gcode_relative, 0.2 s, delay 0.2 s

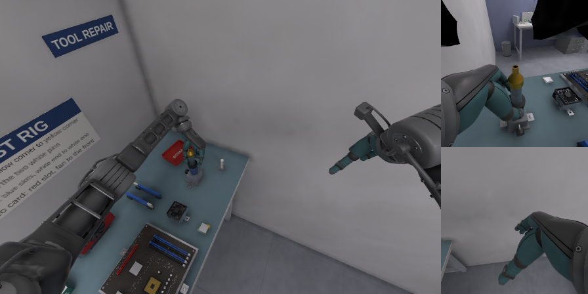R 638 -38 1162, -1 29 -96, 96 -26 -9, 96, tips 15 -12 123, 21 106 124, 4 106 125, -13 107 122. L 521 409 920, -48 -16 -86, -31 95 0, 22, tips 15 -21 125, 15 -73 126, 6 -43 74, -10 -40 66. Base. Camera 223 47 1526, 54 40 -75, 60 -80 0

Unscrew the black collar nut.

T2 G91 G1 X-0.6 Y-0.5 Z0.1 A0.3 B0.1 C19.1 S5.9
T2 M100 (index) 0.2 -1.9 -0.1
T2 M100 (middle) 0.1 0.0 -1.8
T2 M100 (ring) 0.0 -0.1 -1.7
